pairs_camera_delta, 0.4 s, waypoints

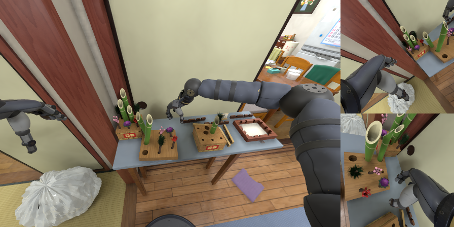R 30 31 616, 15 79 59, -77 -29 57, 56, tips 15 11 125, 24 83 126, 7 82 126, -10 40 66, -21 39 59. L -362 52 338, -1 74 67, 5 67 -74, 96, tips 15 12 123, 21 -106 124, 4 -106 125, -13 -107 122, -28 -104 102. Camera 600, 1 -74 -67

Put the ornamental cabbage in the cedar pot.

R: position x=-39 y=+36 z=+28 rotation rx=-0.8 ry=+3.1 rz=+1.3 grip=-1 thumb thumb_x=+0 thumb_y=+0 thumb_z=+0 index index_x=+0 index_y=+0 index_z=+0 middle middle_x=+0 middle_y=+0 middle_z=+0 ring ring_x=+0 ring_y=+0 ring_z=+0 little little_x=+0 little_y=+0 little_z=+0 | L: position x=+0 y=+0 z=+0
